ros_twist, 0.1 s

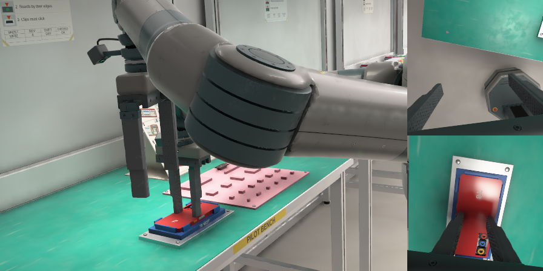R 614 -59 38, 0 0 -100, 94 -34 0, 44. L 529 322 245, 0 0 -100, 0 -100 0, 128. Camera 233 1052 476, 27 -94 -22, -96 -26 -7

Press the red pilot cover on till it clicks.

right_twist: {linear: {x: 0.006, y: -0.053, z: 0.067}, angular: {x: 0.00, y: 0.00, z: 0.00}}
right_gripper: {position: 0.044}
left_twist: {linear: {x: 0.001, y: -0.001, z: 0.000}, angular: {x: 0.00, y: 0.00, z: 0.00}}
left_gripper: {position: 0.128}
